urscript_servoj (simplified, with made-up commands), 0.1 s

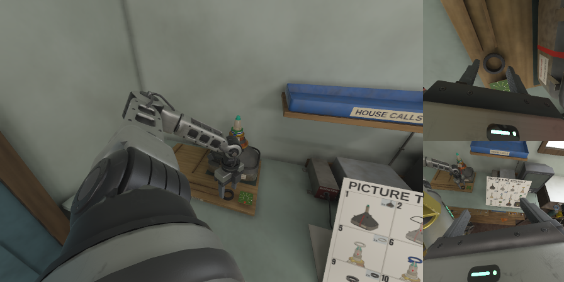R joints 39 113 35 123 -28 73 -7, 211 -179 590, 57 61 -55, 81 -52 26, 110. L joints -49 92 18 105 -97 60 124, 318 465 48, 0 1 -100, 96 28 0, 59. Torso joints 431. Base. Head 66 31. Camera 77 82 547, 35 78 -51, 91 -41 0
right: servoj([0.6785, 1.9733, 0.6191, 2.1435, -0.4918, 1.2679, -0.1240])
right: rq_move(0)
left: servoj([-0.8472, 1.6093, 0.3156, 1.8256, -1.6982, 1.0549, 2.1692])
left: rq_move(117)
set_torso([0.431])
set_base([0.000, 0.000, 0.0000])
set_head([1.1531, 0.5401])

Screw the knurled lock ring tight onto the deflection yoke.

left: servoj([-0.9101, 1.6773, 0.2849, 1.7970, -1.6577, 0.9441, 2.1749])
set_base([0.000, 0.000, 0.0001])
